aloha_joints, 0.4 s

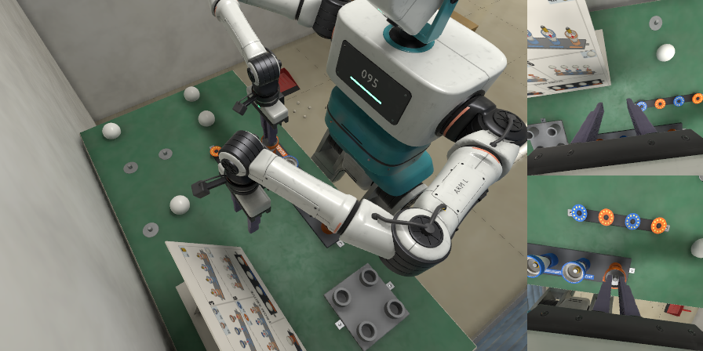R joints 106 48 -109 135 -82 78 -96, 283 -168 97, -10 0 -99, 0 -100 0, 15. L joints 94 16 -88 82 -86 93 -114, 490 40 147, 0 -1 -100, 0 -100 1, 54. Torso joints 359. Base. Camera 639 329 848, -30 -44 -85, -84 54 1
[1.643, 0.280, -1.536, 1.436, -1.505, 1.629, -1.983, 0.42, 1.844, 0.839, -1.897, 2.362, -1.425, 1.365, -1.675, 0.12, 0.359, 0.000, 0.000, 0.000]

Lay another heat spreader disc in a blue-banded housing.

[1.643, 0.280, -1.536, 1.436, -1.505, 1.629, -1.983, 0.42, 1.874, 0.918, -1.865, 2.238, -1.370, 1.440, -1.836, 0.21, 0.359, 0.000, 0.000, 0.000]
